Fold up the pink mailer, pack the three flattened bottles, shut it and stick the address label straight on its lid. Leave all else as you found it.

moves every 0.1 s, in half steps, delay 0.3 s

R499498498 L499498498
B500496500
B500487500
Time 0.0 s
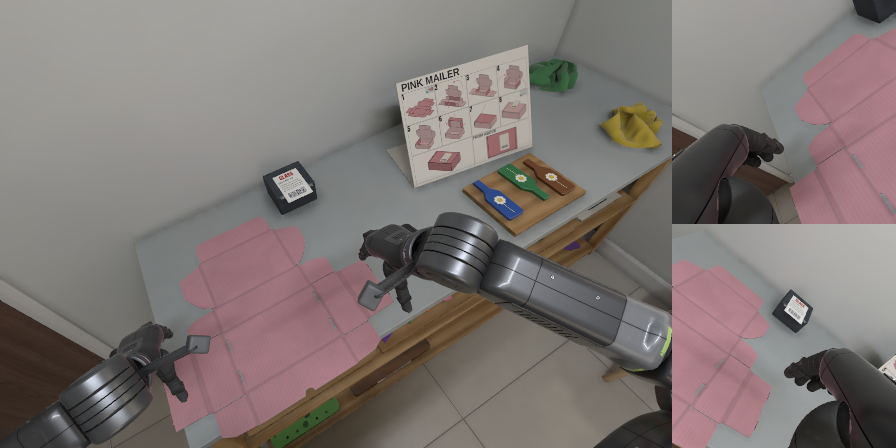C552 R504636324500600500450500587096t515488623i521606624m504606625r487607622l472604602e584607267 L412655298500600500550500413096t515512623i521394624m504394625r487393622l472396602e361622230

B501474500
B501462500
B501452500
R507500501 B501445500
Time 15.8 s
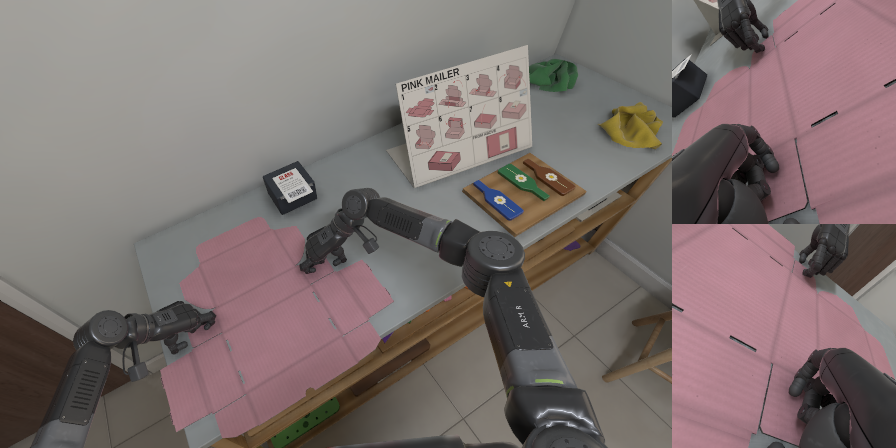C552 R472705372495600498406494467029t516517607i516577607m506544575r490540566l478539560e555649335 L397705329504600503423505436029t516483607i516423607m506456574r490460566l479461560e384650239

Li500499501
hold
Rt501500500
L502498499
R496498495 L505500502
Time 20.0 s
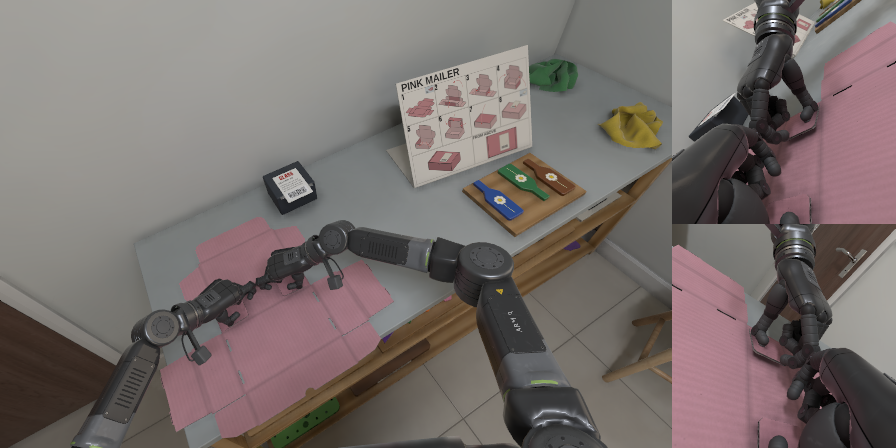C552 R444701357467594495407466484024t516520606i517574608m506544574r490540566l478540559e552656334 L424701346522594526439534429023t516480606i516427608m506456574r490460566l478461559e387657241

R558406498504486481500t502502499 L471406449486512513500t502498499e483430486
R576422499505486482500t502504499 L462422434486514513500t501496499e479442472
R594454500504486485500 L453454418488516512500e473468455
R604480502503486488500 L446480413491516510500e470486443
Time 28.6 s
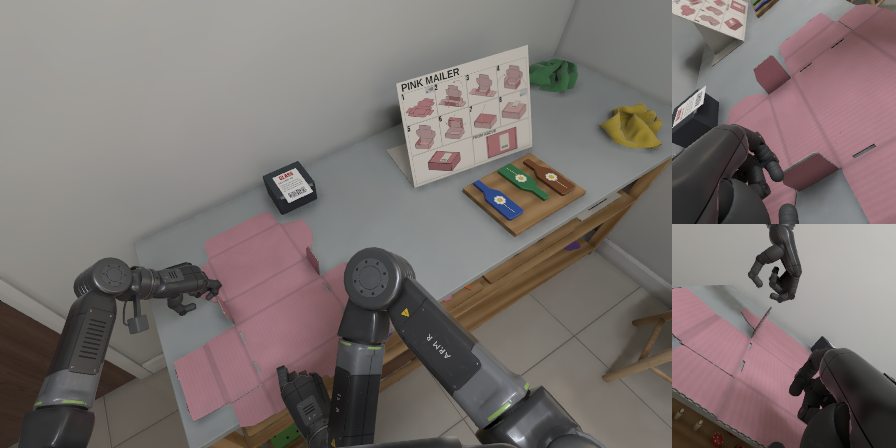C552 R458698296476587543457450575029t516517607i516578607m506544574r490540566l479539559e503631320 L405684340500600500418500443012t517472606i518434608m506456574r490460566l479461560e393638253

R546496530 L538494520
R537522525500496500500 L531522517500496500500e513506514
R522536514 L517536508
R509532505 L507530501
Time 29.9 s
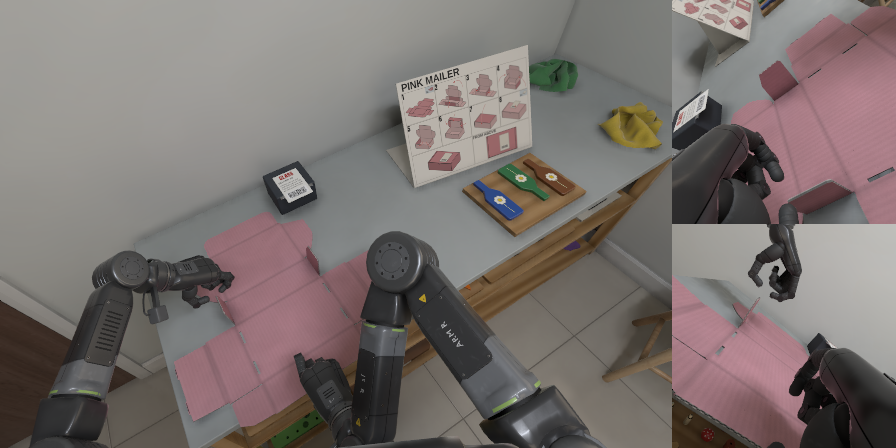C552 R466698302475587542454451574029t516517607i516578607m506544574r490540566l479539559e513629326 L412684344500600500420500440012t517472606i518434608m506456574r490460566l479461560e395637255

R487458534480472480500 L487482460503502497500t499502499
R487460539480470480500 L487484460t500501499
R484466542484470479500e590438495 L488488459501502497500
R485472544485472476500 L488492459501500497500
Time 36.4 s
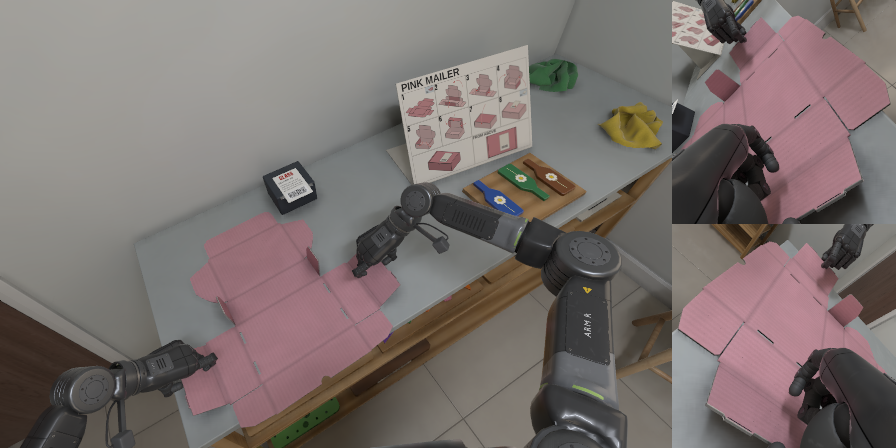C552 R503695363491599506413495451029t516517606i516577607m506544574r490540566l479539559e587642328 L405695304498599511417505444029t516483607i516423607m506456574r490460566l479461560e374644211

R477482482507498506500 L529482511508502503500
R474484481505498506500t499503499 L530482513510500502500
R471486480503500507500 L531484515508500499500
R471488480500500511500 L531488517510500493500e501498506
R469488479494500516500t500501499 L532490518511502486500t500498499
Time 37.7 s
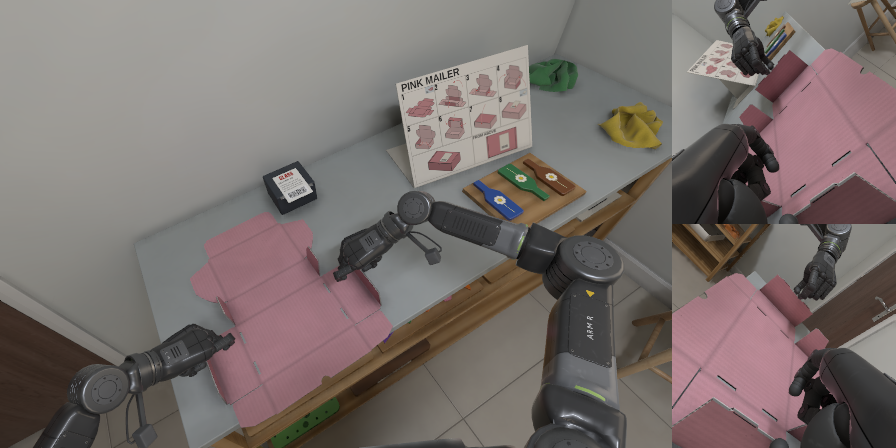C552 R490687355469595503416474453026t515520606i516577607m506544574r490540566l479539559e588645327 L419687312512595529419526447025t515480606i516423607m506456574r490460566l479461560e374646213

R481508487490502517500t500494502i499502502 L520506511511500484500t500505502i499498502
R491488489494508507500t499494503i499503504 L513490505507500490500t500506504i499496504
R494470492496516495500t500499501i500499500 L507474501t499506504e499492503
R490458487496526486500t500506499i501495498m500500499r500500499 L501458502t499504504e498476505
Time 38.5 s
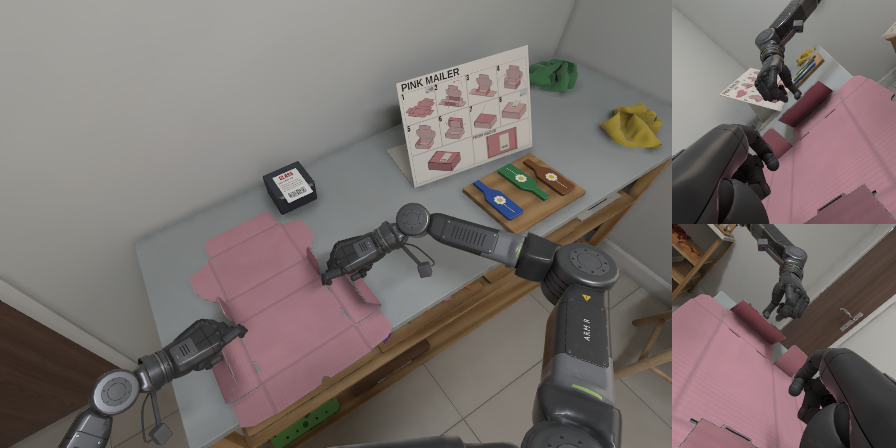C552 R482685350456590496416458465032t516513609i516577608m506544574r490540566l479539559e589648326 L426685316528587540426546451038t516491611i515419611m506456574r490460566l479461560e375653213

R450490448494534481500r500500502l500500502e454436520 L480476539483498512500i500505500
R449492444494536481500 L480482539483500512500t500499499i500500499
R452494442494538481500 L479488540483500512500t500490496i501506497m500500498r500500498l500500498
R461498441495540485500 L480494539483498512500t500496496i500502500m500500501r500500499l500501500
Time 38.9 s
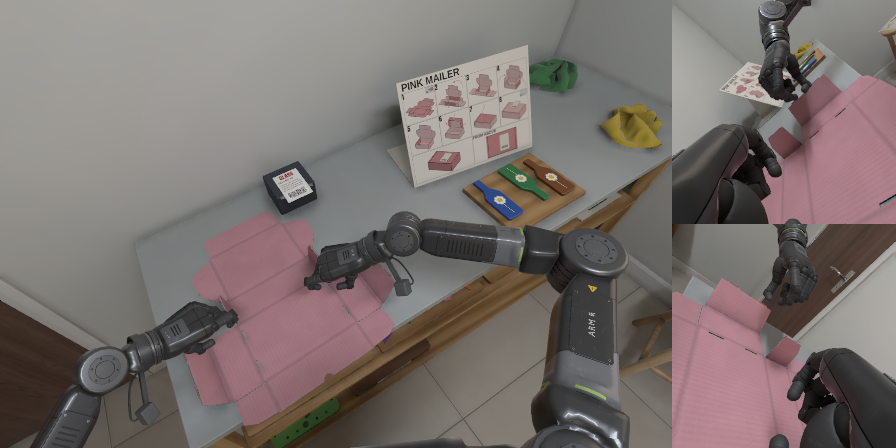C552 R474680342470595502405470490026t516518606i516576607m506544574r490540566l479539559e585635329 L423676322523592532424538447027t516486610i517431608m506456574r490460566l479461560e376645222

R470502443498540490500 L482500539484498514500t501493498m500500501
R482508445498542496500 L486506537484500514500m500500501r500500501l500500501
R490510443501542502500 L487510539483500512500t501497500
R497512444502542505500 L488520536483498512500t501496500e534484561
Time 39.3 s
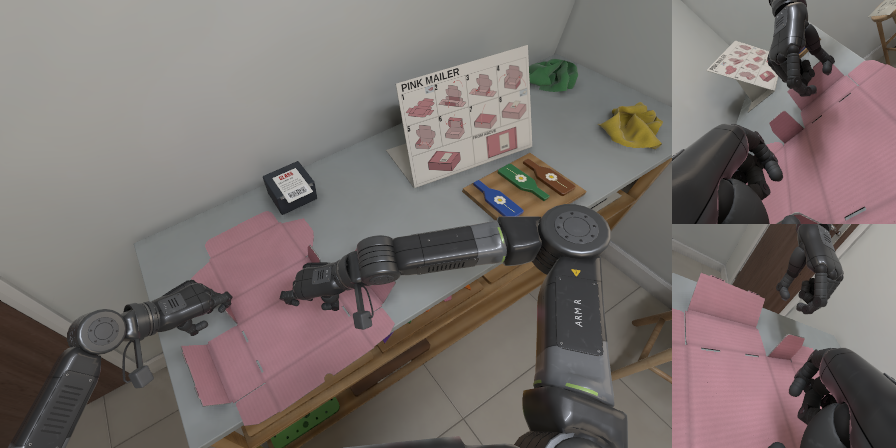C552 R466680332481598504403481512029t516517607i516577607m506544574r490540566l479539559e577627332 L419675329516596523422527444019t516480607i518435606m506456573r490460565l479461559e379641231

R502512445503542507500 L488524536486498513500t500496500e537484558
R506516445504542509500 L489524534486500513500t500492497i501508497m500500498r500500498l501500499
R506516445506540508500 L490522531487500510500t500499499i500501500m499500500r499500500l501500500
R507522447509540509500 L494520525489500509500t500498499i500503499m499500500
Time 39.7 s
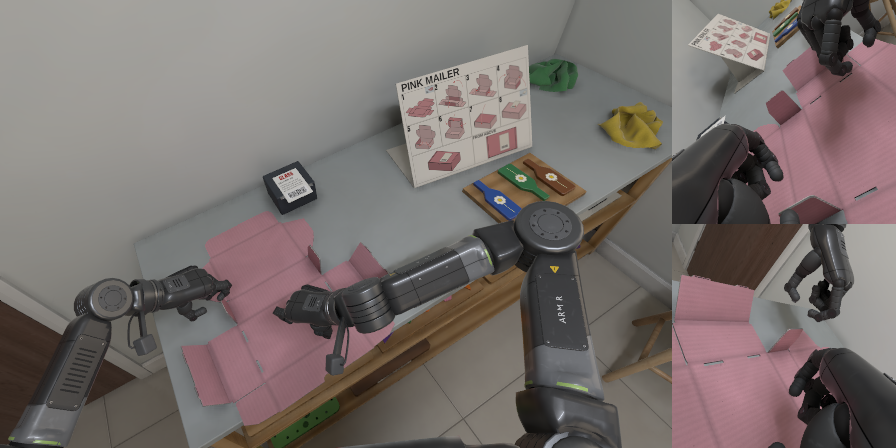C552 R464682321484598509409481538029t516517607i516577607m506544574r490540566l479539559e568629334 L415677337509599512420514441016t517476607i517434607m506456574r490460566l478461560e385638242

R506524449509538511500e403536504 L495514518492498506500t500501502i499496502m500500501r500500501
R507532453513538514500e395546496 L498506510495498504500t500500501
R505536458515534515500
R507542466519530513500 Li500499500
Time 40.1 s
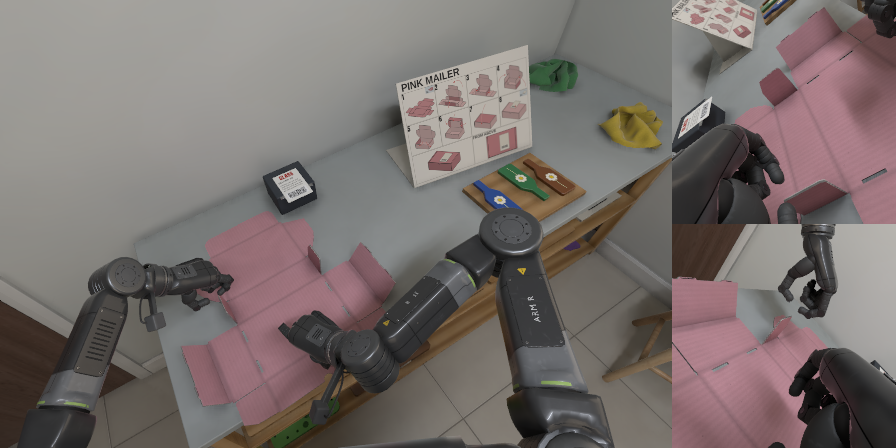C552 R465685312481597517424474560029t516517607i516577607m506544574r490540566l479539559e555635336 L413682343502600502420503440010t517472605i518437607m506457574r490460566l479461559e393636252

R504544470519526513500e406552476
R500538470514518511500e388474469
R503526481513514510500e372396459
R506510499511510506500e408396465
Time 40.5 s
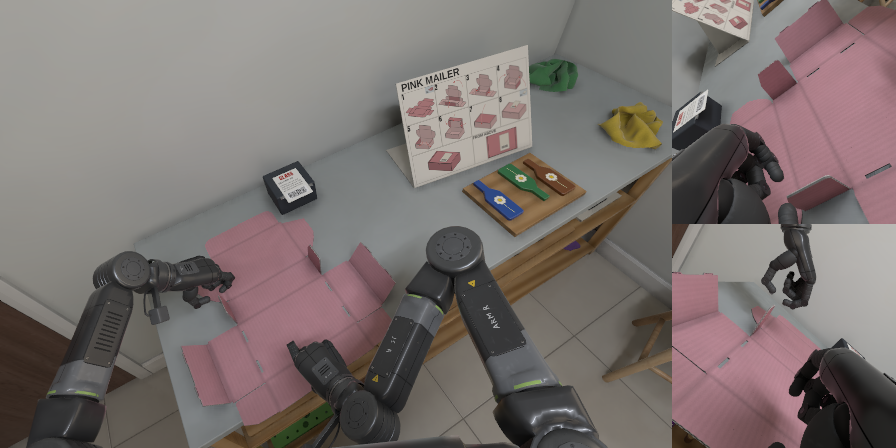C552 R466693303476591533445459573029t516517607i516577607m506544574r490540566l479539559e531648333 L412683344500600500420500440011t517472606i517434608m506457574r490460566l479461560e395636255

Re461448480
hold
R503498501499500498500
hold
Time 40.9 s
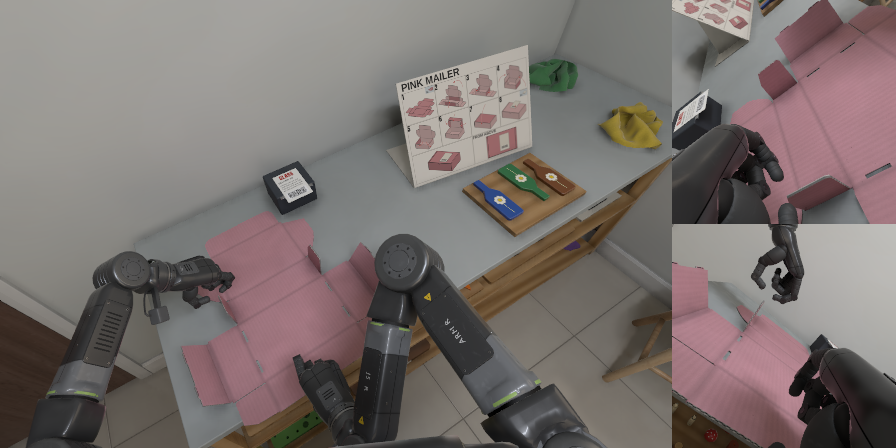C552 R466697301473587542454450573029t516517607i516577607m506544574r490540566l479539559e514634327 L412683344500600500420500440011t517472606i517434608m506457574r490460566l479461560e395636255

L501498497
hold
L501498497
hold
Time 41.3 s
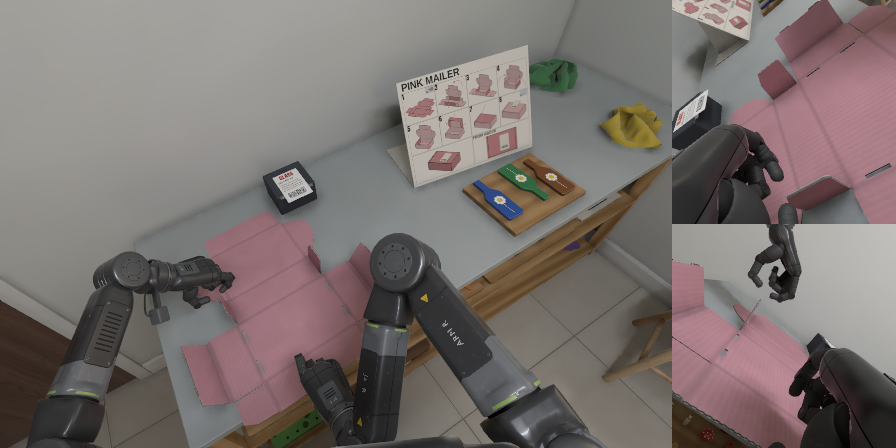C552 R466698302474587543455450574029t516517607i516577607m506544574r490540566l479539559e514633327 L412684344500600500420500440011t517472606i517434608m506457574r490460566l479461560e395636255

hold
L504514498t500495500i500505500
R502500499 L506530499
R503500501 L507542501i501505500
R503500501 L507538501i501505500
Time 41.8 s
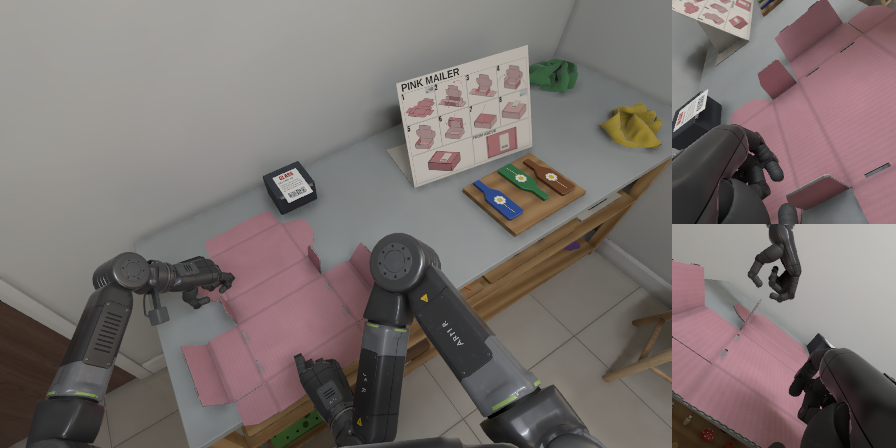C552 R466698301474587543454450574029t516517607i516577607m506544574r490540566l479539559e514633327 L412684344500600500420500440011t517472606i517434608m506457574r490460566l479461560e395636255

R503500501 L504524500i501505500
R503500501 L504508500t500499500i500505500
R503500501 Lt500498500i500505500
R503502501 L504500498500498500500t500497500i500505500
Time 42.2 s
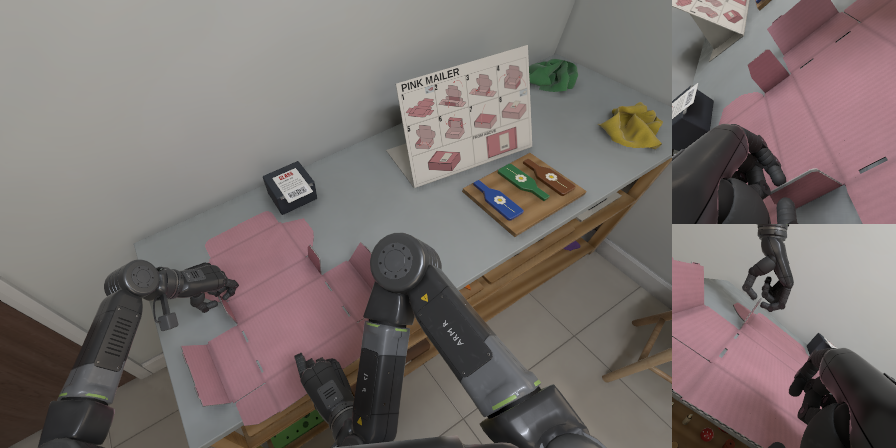C552 R466698302475587543454450574029t516517607i516577607m506544574r490540566l479539559e514633327 L413692344500600500420500440002t517467606i519441608m506457573r490460566l479461560e395641255

R503502501 L501500497t501497500i501505500
R503500501 Lt500496500i500500499
R503500501 L501500497t500497500
R503500501500498500500 Lt500499498i500503498
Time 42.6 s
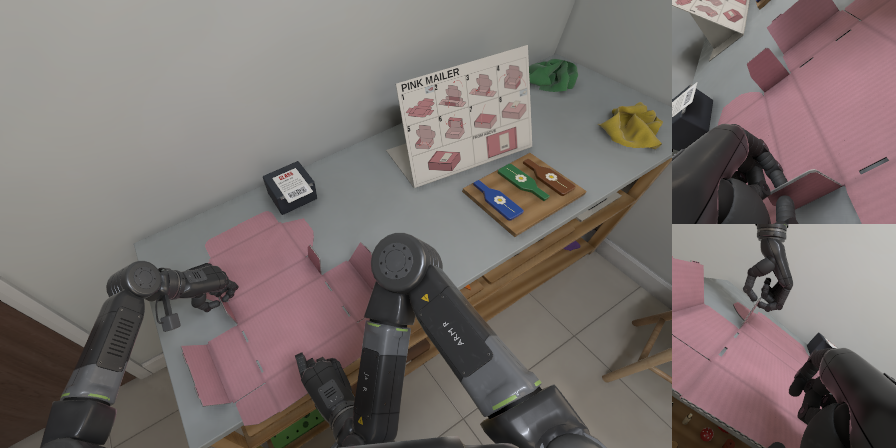C552 R466699302474587543454450574029t516517607i516577607m506544574r490540566l479539559e514633327 L413692344500600500421500439000t517464606i519446609m506457573r490460566l479461560e395641255

R503502503 Lt501497497i501507497m500500498r500500497l500500498
L504496500t501494496i501509496m500500497l500500497
R503500501 L508476503m500500497r500500497
R503500501 L513452505t501495498i501505498m500500497r500500497l501500497
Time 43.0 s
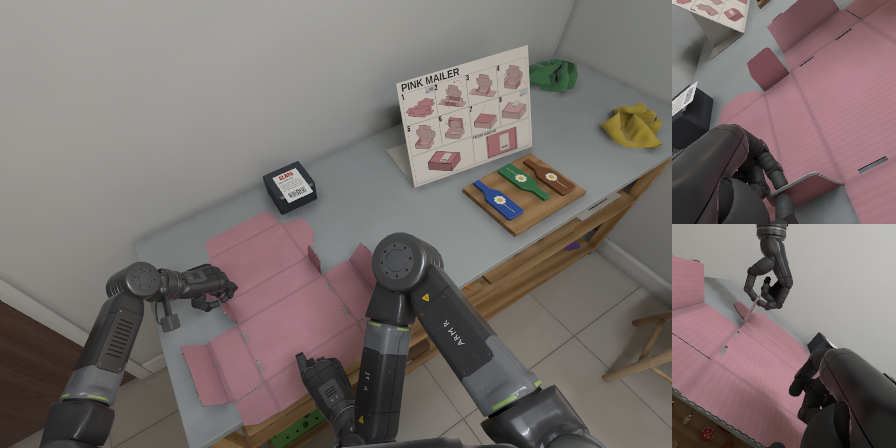C552 R467699303474587542454450574029t516517607i516577607m506544574r490540566l479539559e515633328 L413692344500600500421500439000t517463606i519447607m506457573r490460566l479461559e395641255

L517436508t500498499i500502499m500500497r500500497e512464512
R503500503 L519438509m500500497r500500497l501499498e515464513
R495498513 L513458505m500500497r500499497l500499498
R485500526e525498513 Lt501497499i501503498m500500497
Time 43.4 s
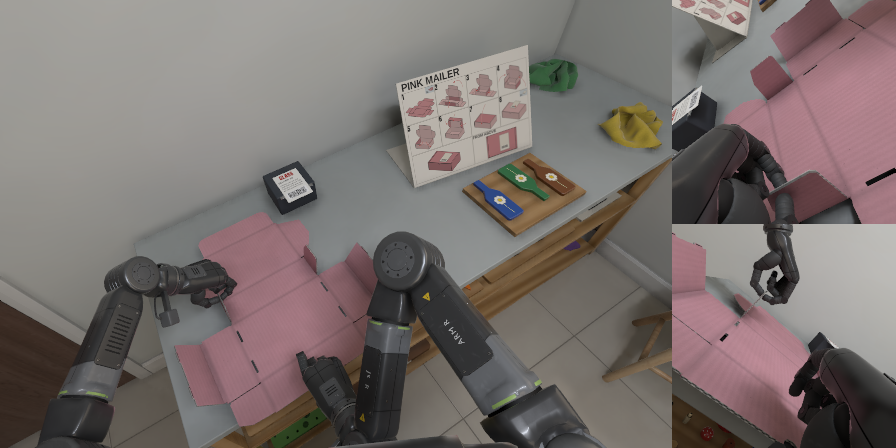C552 R467700303474587542454450573029t516517607i516577607m506544574r490540566l479539559e515633328 L414687345500600500421500439000t517463606i519449608m506457570r490460562l479461556e395639255

R478498534e536508517
R478498534e540516517 Lt500498499m500499499l500499499
R487496521e527512512 L501502497t500499500i500501500m500500501l500499500
R497496508 L498510496t500501500i500499500r500500501l500500501
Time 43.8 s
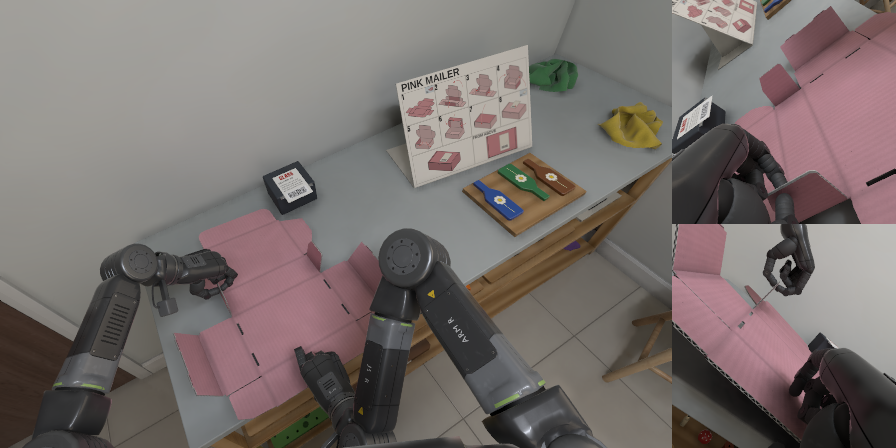C552 R465700307474587542454450574029t516517607i516577607m506544574r490540566l479539559e518633329 L416680346500600500421500439000t518463606i519449608m507456566r491459559l479460553e397634257

L498518495t500502500
L497516497t500502500i500498500
L498516496t500503500i499497500
L502516490t500505501i498493500m500500502r500500501
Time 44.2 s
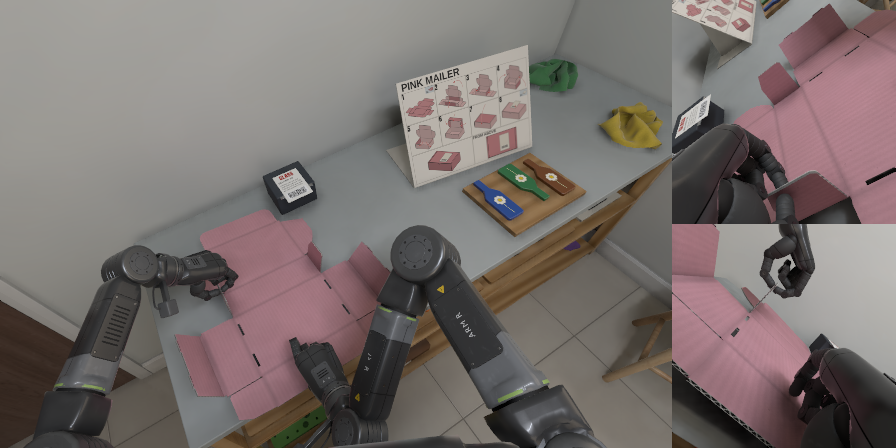C552 R463700311474587542454450574029t516517607i516577607m506544574r490540566l479539559e523635331 L416683346500600500421500439000t517464606i520448608m506456566r491459559l479459554e396636257

L524512461t500510501i498487500m500500504r500500502l500500502
L551506433t499514502i498483500m500500505r500501503e451496443
R501498497 L578516430500504500500t498512501i498485500m500500505r500501503e460496450
L594528450500506500500t499507501m500500504r500501503l500500502
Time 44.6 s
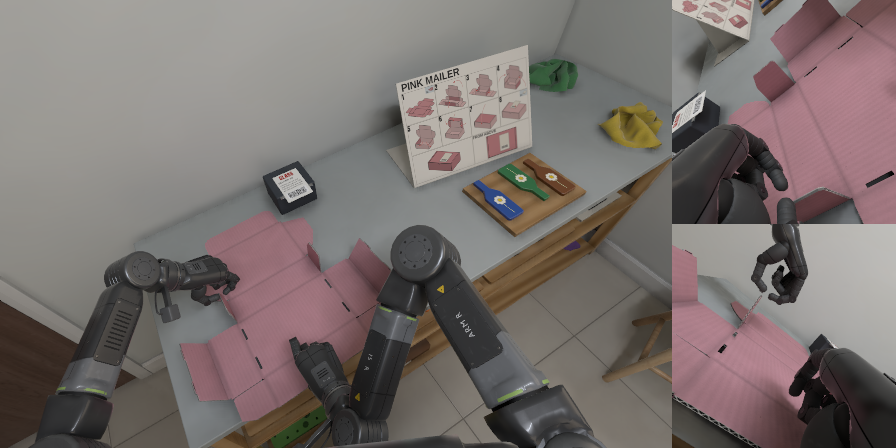C552 R463700311474587542454450573029t516517607i516577607m506544574r490540566l479539559e523635331 L416686345500600500421500439003t517468606i518443608m507457567r491459560l479459554e396637256

Rt501500500 L600544473500508500500t500502499
L597544487500506500500r499499503l501501503
L580536493500506500500
L558528494
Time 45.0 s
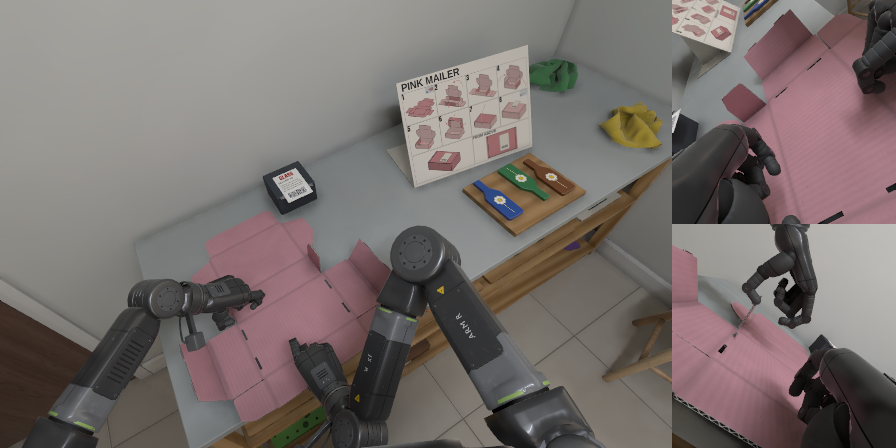C552 R463700310474587542454450573029t516516607i516577607m506544574r490540566l479539559e523635331 L433691333499600501419500442025t516481608i516426608m506457574r491461564l478460557e389638248

L535534495e511514515
L514544498499502498500e509520509
Rt499500500 L504554498
L500552500
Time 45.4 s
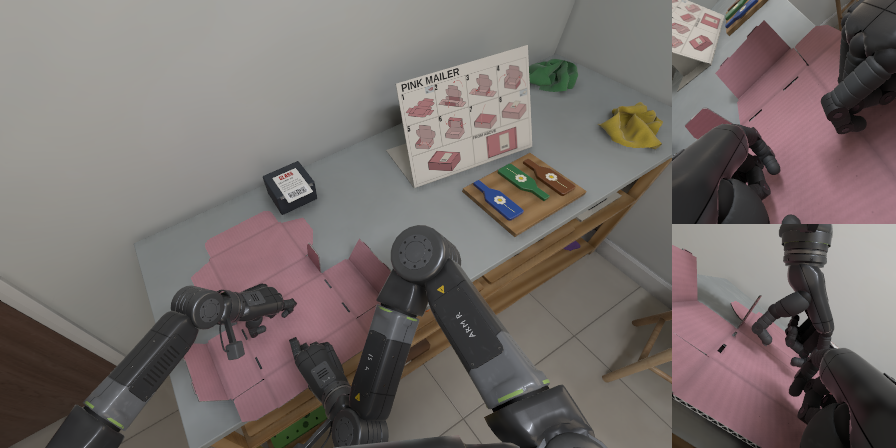C552 R463700311474587542454450574029t517516607i516577607m506544574r490540566l479539559e523635331 L445698332499600500417500444025t517481607i516425608m506457574r490460566l479460559e391640251

L501538497
hold
hold
R502490504497498499500t500502498 L498526496498500501500
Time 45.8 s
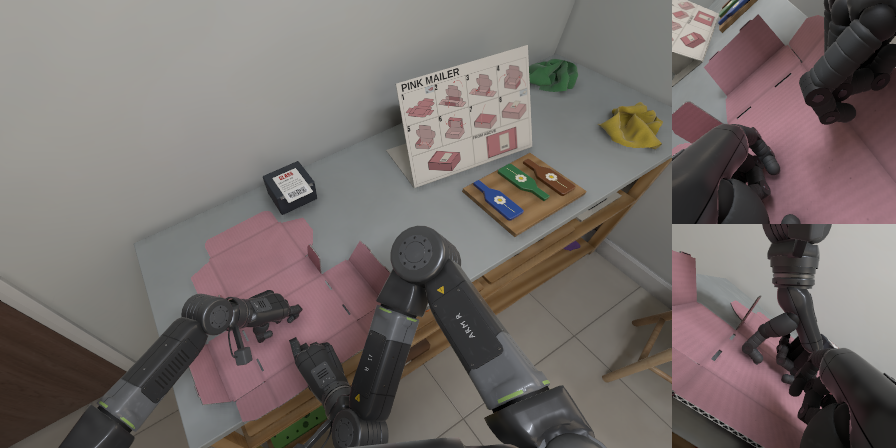C552 R463700311474587543454450573030t516515608i516577607m506544574r490540566l479539559e523635331 L446705332500600501417501444024t517481606i517426607m506457574r490460566l479460559e392644252

R501482508495498498500
R499476513490500493500 Li500499502
R498474516487500490500t499503497
R502472525483500490500 L500526496
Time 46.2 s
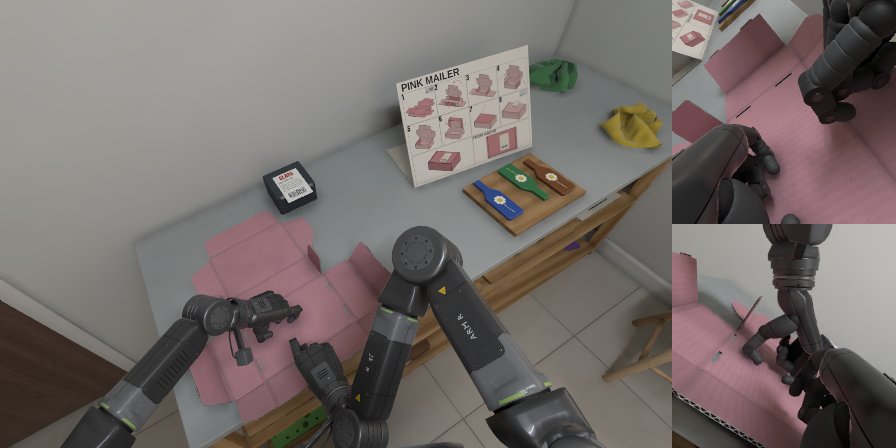C552 R463700311474587542453451573031t516515608i516577607m506544574r490540566l479539559e523635331 L446705332500600501417500444024t517481606i517426606m506457574r490460566l479460559e393644252

R511472535480500489500 Li499499503
R517474543479500487500
R518476549481500487500e576456508
R515480553481500487500t497501498e572460505
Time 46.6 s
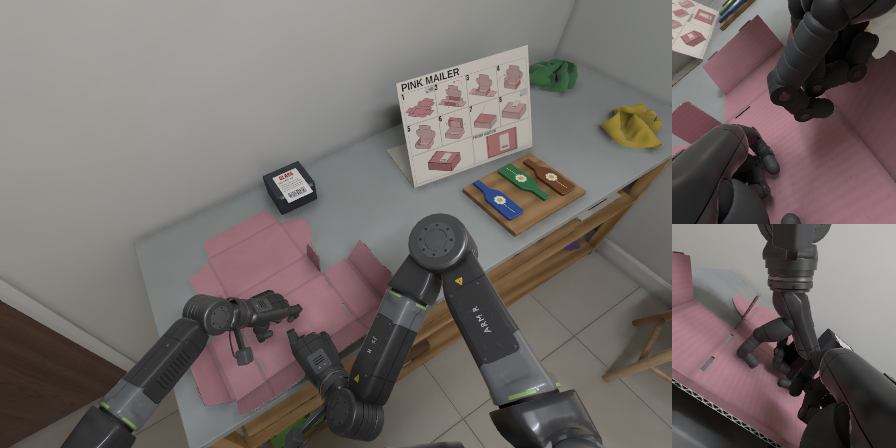C552 R463696314479592534451460577029t517516607i516577607m506544574r490540566l479539559e530630333 L446705333500600501417500444024t517480606i517426606m506457574r490460566l479460559e393644252

R514484557482500488500e565466499 Li499499503
R514490557489500494500
R515492559500500500500t497501498 Lt499501502i499498504
R514498557506500504500
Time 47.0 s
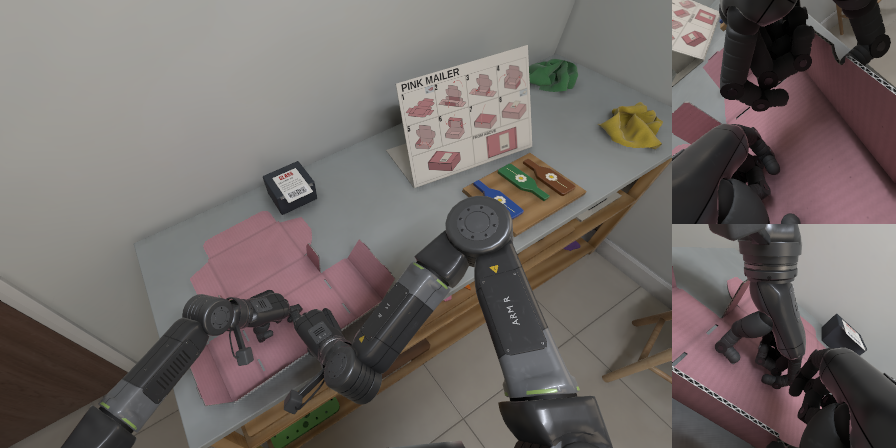C552 R466692322487597522448475581028t517517606i516577607m506544574r490540566l479539559e543622334 L446705333500600501417501444024t517480606i516426607m506457574r490460566l479460559e393645252

R514502557507500506500
R509510551507500506500t498500499
R502514545508500503500 Lt498500502
R496520535505500502500t499499499 Li499497504
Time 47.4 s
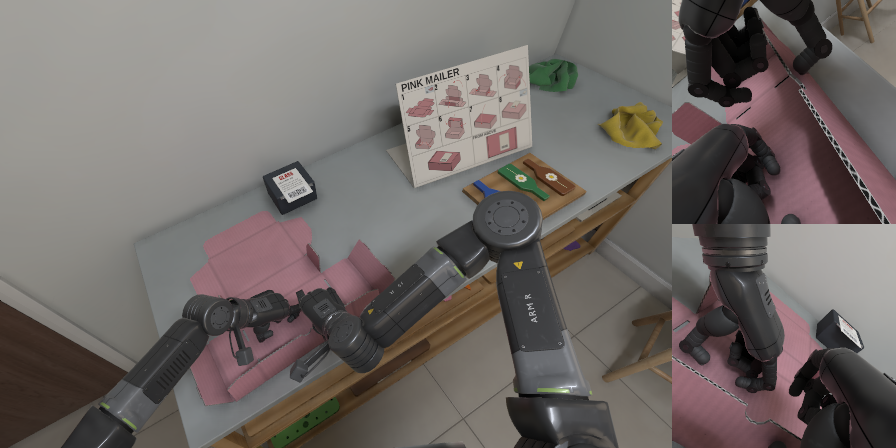C552 R468691332487597521448475581028t515518606i516577607m506544574r490540566l479539559e553621335 L446705333500600501417501444024t517481606i516426607m506457574r490460566l479460559e393645252

R493522527505500502500t499499499e495512502
R490526522t500498499 Li499496504
R491526519
R493532518 Lt498500501
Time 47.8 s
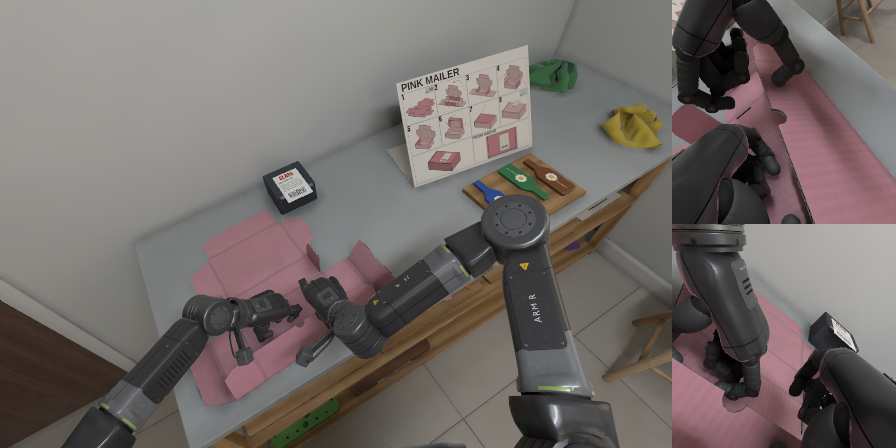C552 R468693340484596525448470580028t515518606i516577607m506544574r490540566l479539559e557624335 L446705333501600501418501443024t517481606i516426607m506457574r490460566l479460559e393645252

R493536518500502500500
R493538518t501498500 L498528496
R494538520t502498500 Lt500501501i499496503
Rt503497500 Lt501501501
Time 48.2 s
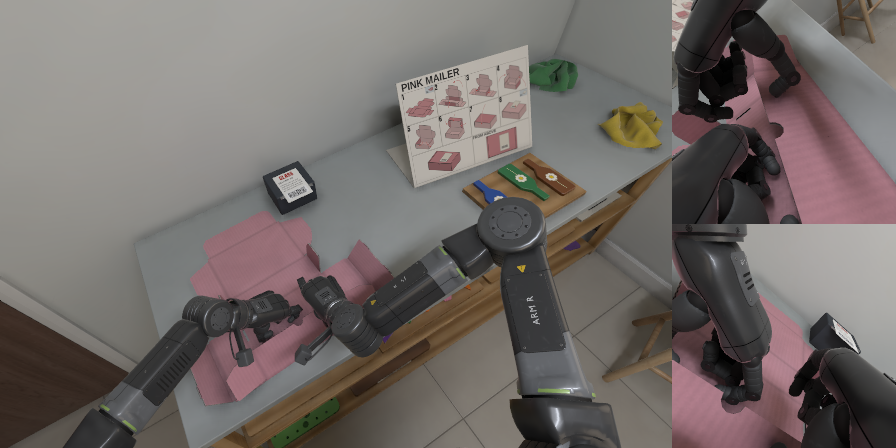C552 R467695342484595526448469580028t514517606i516577607m506544574r490540566l479539559e556625335 L446705333500600502418501443024t515481606i516426607m506457574r490460566l479460559e393645252

R497534519t504495503i499503503 Lt502501501
R506514508497500497500t504492506i499505506 Li499496503
R516490497493500494500t505493504i500502502e518478496 Lt503501501
R533460481490492491500t504487511i500505508e545454489
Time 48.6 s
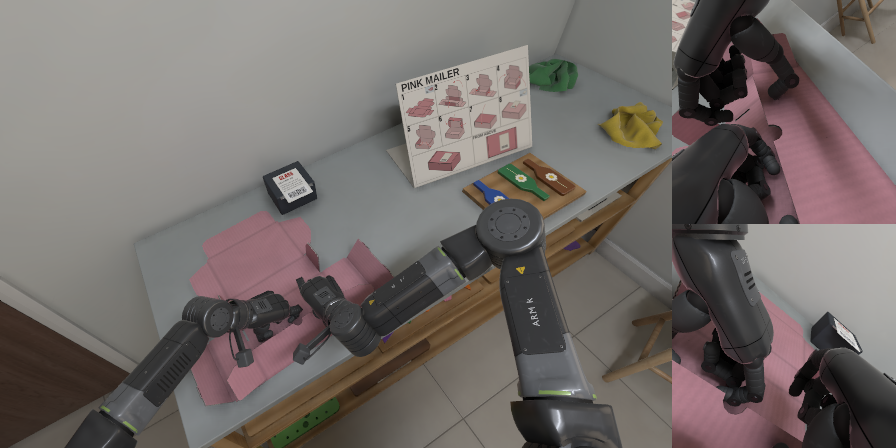C552 R466695342484595525448470580028t513517606i516577607m506544574r490540566l479539559e555626335 L446705333501600502418502443024t515480606i516426607m506457574r490460566l479460559e393645252

R547432468490482491500t501484514i500507513e572442479 Li499495504
R554430469491472491500t498485513i500510513 Lt503501501
R555448476493464490500t499493507 Li498495504
R555464480494460492500t499502502i500505502
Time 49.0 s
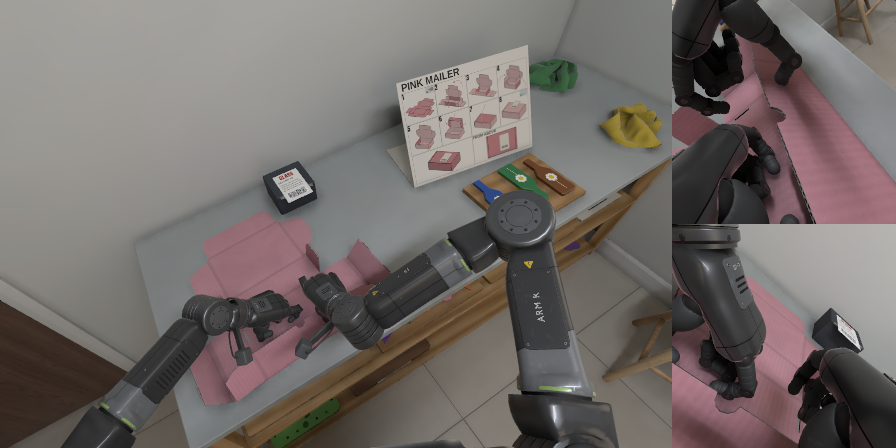C552 R470690340488597520445477580042t518507615i515584615m506544574r490540566l479539559e558621334 L446705333501600501417501444024t516481606i517426607m506457574r490460566l479460559e392645252

R554468485494458492500t499502500i500505500 Lt504501501
R555474486497458493500t499495499i500510499 Lt504501502
R555480491497458493500t499489498i500511498e588516461
R557488494497458493500e581528462
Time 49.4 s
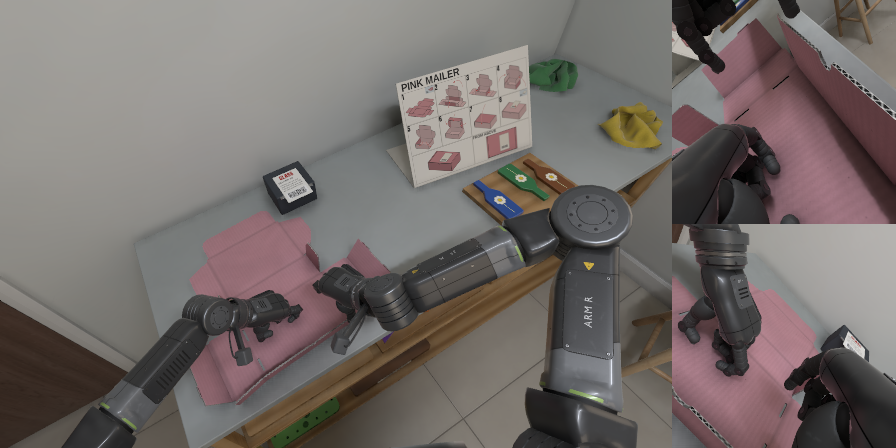C552 R483679334490599512424485563056t516499625i515594626m506544574r490540566l479539559e581613327 L446705333500600501417501444024t516481606i517426607m506457574r490460566l479460559e393645252

R559492500497458493500e577538461 Lt505501502i498494505
R560496502497458493500e567546464
R563498503496458491500
R563502503496458491500
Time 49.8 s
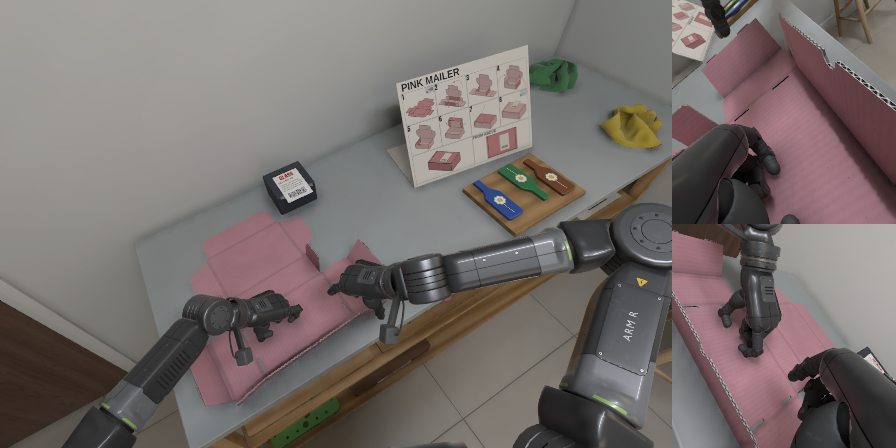C552 R494677333492599508409489539071t515488623i515605624m506544574r490540566l479539559e598618319 L446705333500600501417501445024t516481606i517426607m506457574r490460566l479460559e393645252

R560500502497458493500 Li497493505
R560500502497458493500 Li497492504
R560502502497458493500
R557510501497460493500
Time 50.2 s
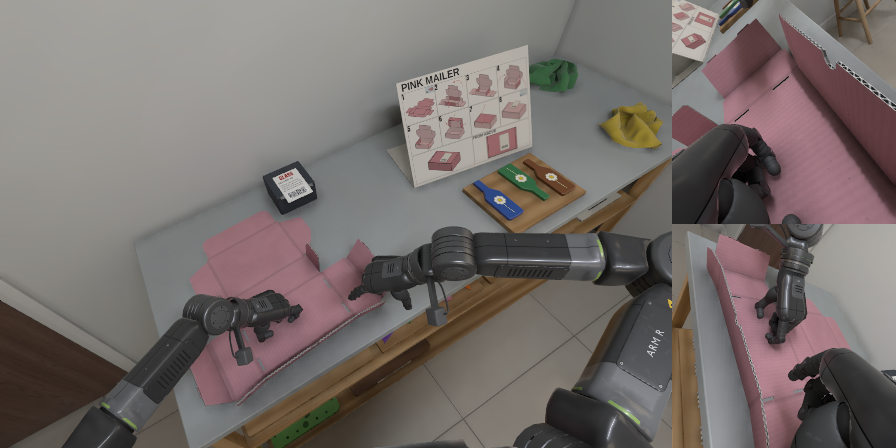C552 R505676333495600504401494516072t515488623i515605624m506544574r490540566l479539559e606624314 L447705333501600501417501445024t517481606i517427607m506457574r490460566l479460559e393645252

R552520499497464493500 Li497491504
R536534497498476495500
R517540494
R505532496
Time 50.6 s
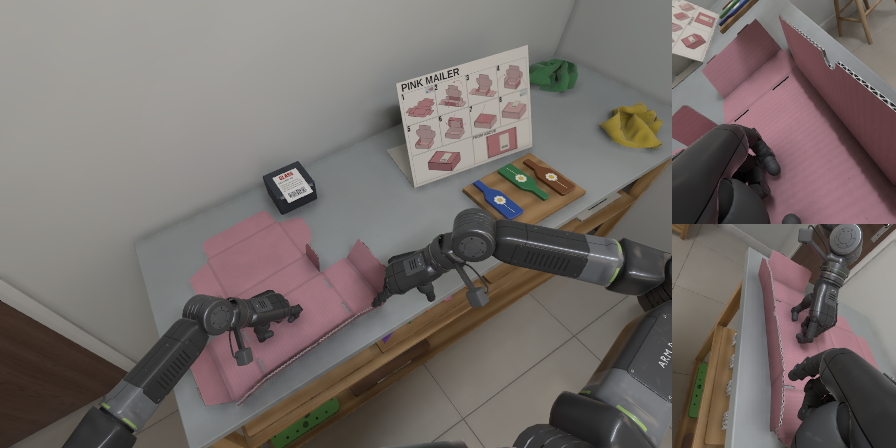C552 R517678333498600501401498489072t515488623i515605624m506544574r490540566l479539559e612629309 L447705333501600501417501445024t517481606i516427607m506457574r490460566l479460559e393645252

Li497491504
Li497490504
hold
hold
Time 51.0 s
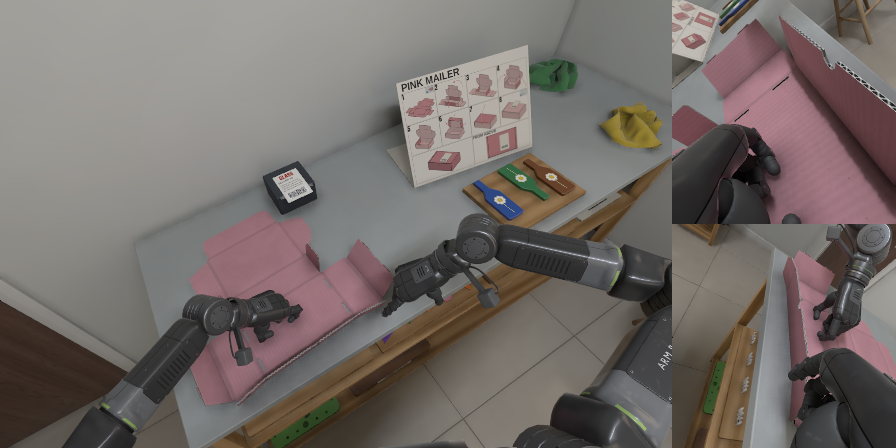C552 R521684332500600500402500482072t515488623i515605624m506544574r490540566l479539559e614632307 L446705333501600501417501445024t517481606i516426607m506457574r490460566l479460559e393645252

Lt503501502
hold
R496502502 Li497490505
hold
R496502502 Lt503502502i497489505
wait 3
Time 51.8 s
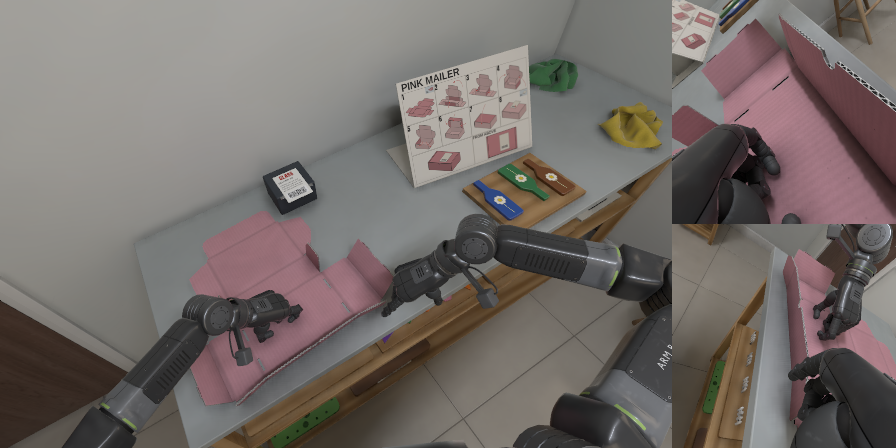C552 R520684333500600500402500482072t515488623i515605624m506544574r490540566l479539559e613632308 L446705333501600501417501445024t517480606i516426607m506457574r490460566l479460559e393645252

hold
Li497488505
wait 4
Ri501500500m500499502
Ri503501500m499502516 Li497487505
Ri506501500m499515536
Ri507500500m500547546 Lt503503502
Rm501558534
Rm501542514
Rm501522501
